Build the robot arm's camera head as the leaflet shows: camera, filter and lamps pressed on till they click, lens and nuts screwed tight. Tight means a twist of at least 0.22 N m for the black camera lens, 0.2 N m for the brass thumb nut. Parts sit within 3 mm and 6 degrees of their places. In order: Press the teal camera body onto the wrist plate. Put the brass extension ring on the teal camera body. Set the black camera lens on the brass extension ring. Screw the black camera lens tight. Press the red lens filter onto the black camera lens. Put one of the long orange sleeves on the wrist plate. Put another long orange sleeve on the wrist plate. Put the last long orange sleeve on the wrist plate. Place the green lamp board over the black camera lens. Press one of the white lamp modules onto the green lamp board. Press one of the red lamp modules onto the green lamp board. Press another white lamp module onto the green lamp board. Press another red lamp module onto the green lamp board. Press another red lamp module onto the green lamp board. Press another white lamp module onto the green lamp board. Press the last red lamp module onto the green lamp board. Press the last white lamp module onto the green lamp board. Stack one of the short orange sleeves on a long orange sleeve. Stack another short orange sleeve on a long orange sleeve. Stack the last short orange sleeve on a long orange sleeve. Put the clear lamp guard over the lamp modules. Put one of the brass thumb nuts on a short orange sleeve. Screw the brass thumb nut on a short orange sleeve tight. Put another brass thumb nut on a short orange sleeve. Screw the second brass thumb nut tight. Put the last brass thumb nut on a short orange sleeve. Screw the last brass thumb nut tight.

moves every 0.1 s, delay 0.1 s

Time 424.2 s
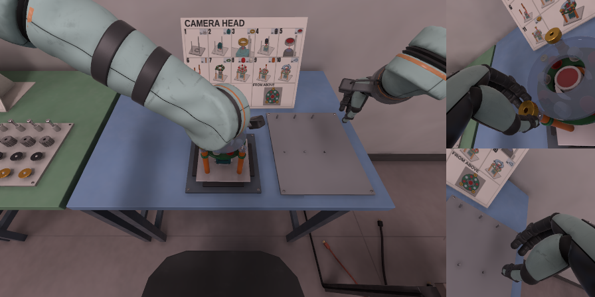C555 R572580330500600500534500594023t513522605i520557605m505557605e621516263 L489592317500600501550501414019t513478605i520447605m505446606e437510298 E500548

L499500500500503500500t501486496i499506498m501507497
L499500499500521500500
L499500499500541500500
L499500500500550499500
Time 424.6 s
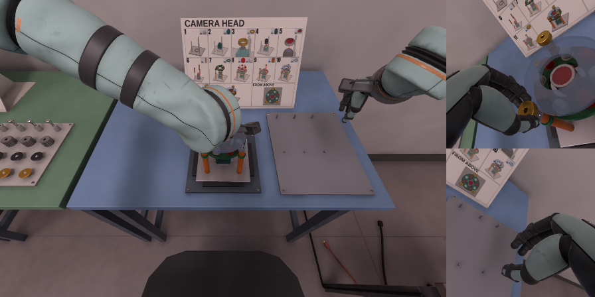C555 R572580330500600500534500594023t513522605i520557605m505557605e621516263 L489592317499600500530500405019t513478605i520447605m506446606e432513299 E500548

L499500500500552499500
L500500499500552499500
L500500499500552499500
L500500499500552499500
